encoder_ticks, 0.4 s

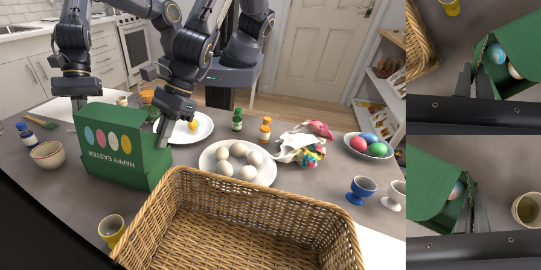R joints 19 58 36 78 -65 35 8, 670 -139 148, 46 22 -86, 52 -85 6, 2. L joints -17 54 -19 80 12 20 -34, 662 109 148, 47 -19 -86, -47 -88 -6, 6. Torso joints 544. Base. Camera 988 353 454, -75 -31 -59, -38 93 -1
2265,2710,2456,2937,1304,2451,2139,2,1855,2668,1837,2961,2181,2275,1658,6,544,0,0,2048

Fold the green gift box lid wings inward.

2082,2651,2218,3039,1096,2328,2755,10,1666,2724,1656,3042,2291,2142,1950,9,545,0,0,2048
